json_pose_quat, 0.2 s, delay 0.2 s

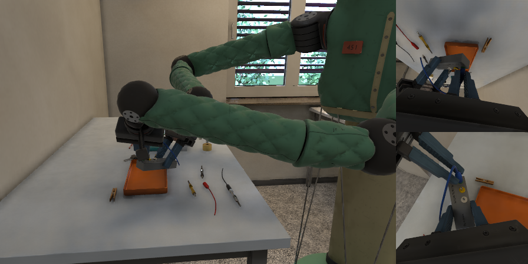R 760 -289 110, 65 -1 -76, -3 -100 -1, 39. L 820 -293 150, -35 -56 -75, 76 -64 13, 11. Camera 1204 358 402, -64 -72 -26, -75 67 0
{"right": {"position": [0.760, -0.289, 0.110], "rotation": [0.001, 0.938, -0.016, 0.345], "gripper": 0.039}, "left": {"position": [0.820, -0.293, 0.150], "rotation": [0.201, 0.858, 0.374, -0.290], "gripper": 0.011}}

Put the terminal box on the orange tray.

{"right": {"position": [0.764, -0.311, 0.117], "rotation": [-0.016, 0.921, 0.162, 0.355], "gripper": 0.001}, "left": {"position": [0.822, -0.297, 0.148], "rotation": [0.128, 0.919, 0.213, -0.306], "gripper": 0.000}}
